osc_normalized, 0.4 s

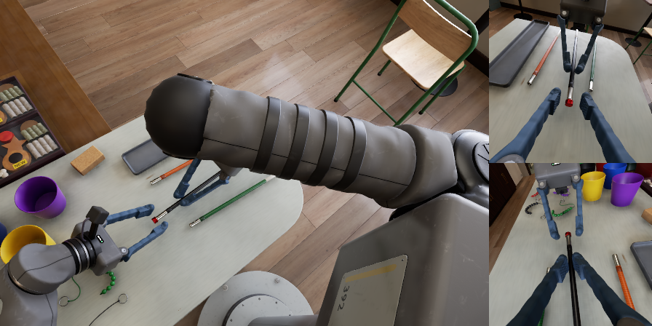R 426 -153 54, 31 77 -56, 93 -38 0, 8. L 457 -75 53, -32 -77 -56, -92 38 0, 36. Camera 269 58 763, 9 -46 -89, -89 -43 13

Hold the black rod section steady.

[0.027, 0.074, -0.121, 0.000, 0.000, 0.000, 0.93, 0.002, 0.049, 0.167, 0.000, 0.000, 0.000, 0.34]
